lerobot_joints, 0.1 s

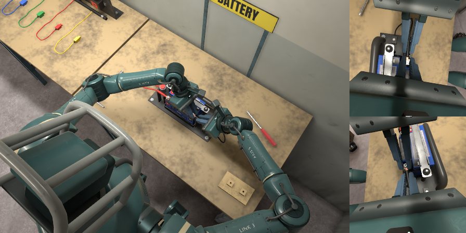R joints 82 38 -102 93 -60 40 -57, 472 -28 886, -1 71 -70, 100 2 0, 9. L joints 56 21 -57 90 -105 87 -41, 472 9 895, -6 -44 -89, -99 12 1, 10. Torso joints 389. Base. Camera 115 -216 1861, 29 26 -92, 61 -79 -4
{"right_j1.pos": 81.6, "right_j2.pos": 38.2, "right_j3.pos": -102.3, "right_j4.pos": 93.3, "right_j5.pos": -59.6, "right_j6.pos": 39.7, "right_j7.pos": -56.6, "right_grip.pos": 8, "left_j1.pos": 55.6, "left_j2.pos": 21.4, "left_j3.pos": -56.5, "left_j4.pos": 89.8, "left_j5.pos": -105.2, "left_j6.pos": 86.8, "left_j7.pos": -40.6, "left_grip.pos": 9, "t1.pos": 389.1, "forward.pos": 0.0, "left.pos": 0.0, "turn_left.pos": 0.0}

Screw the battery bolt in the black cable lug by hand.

{"right_j1.pos": 81.6, "right_j2.pos": 38.1, "right_j3.pos": -102.3, "right_j4.pos": 93.3, "right_j5.pos": -59.6, "right_j6.pos": 39.7, "right_j7.pos": -56.6, "right_grip.pos": 0, "left_j1.pos": 60.4, "left_j2.pos": 16.9, "left_j3.pos": -59.0, "left_j4.pos": 78.4, "left_j5.pos": -97.3, "left_j6.pos": 93.7, "left_j7.pos": -68.2, "left_grip.pos": 22, "t1.pos": 388.9, "forward.pos": 0.1, "left.pos": 0.0, "turn_left.pos": 0.0}
